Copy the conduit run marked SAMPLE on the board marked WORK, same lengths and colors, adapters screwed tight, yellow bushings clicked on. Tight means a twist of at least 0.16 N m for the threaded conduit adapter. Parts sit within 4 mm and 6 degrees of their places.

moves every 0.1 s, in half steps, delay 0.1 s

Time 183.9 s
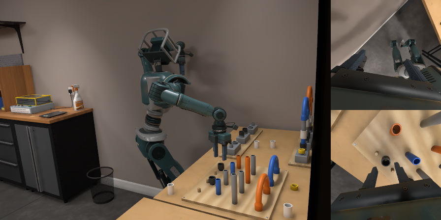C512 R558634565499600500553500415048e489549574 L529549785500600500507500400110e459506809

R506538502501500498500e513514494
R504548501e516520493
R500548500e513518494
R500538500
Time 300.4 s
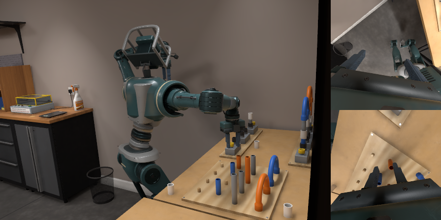C512 R574623569500600501597500524039e537550505 L499549715500600500525500403110e426506726

R470502405
R474510423
R483516450
R492518476
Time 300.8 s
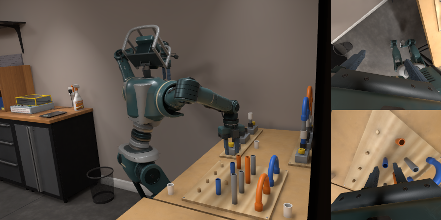C512 R568623550500600501597499524039e517539502 L499549715500600500525500403110e426506726

R499514491
hold
hold
hold
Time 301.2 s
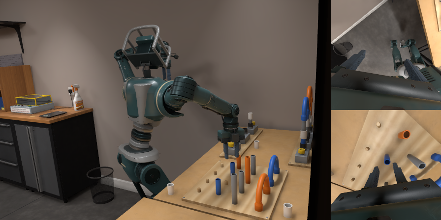C512 R567626546500600501597500524039e515538502 L499549715500600500525500403110e426506726

R503506503497500501500
R506512507
R506516507
R502518505
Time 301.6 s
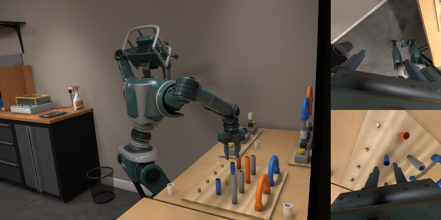C512 R568628547500600500597501524039e518539502 L499549715500600500525500403110e426506726

R501532503
R500544500
R501548498
R500542500
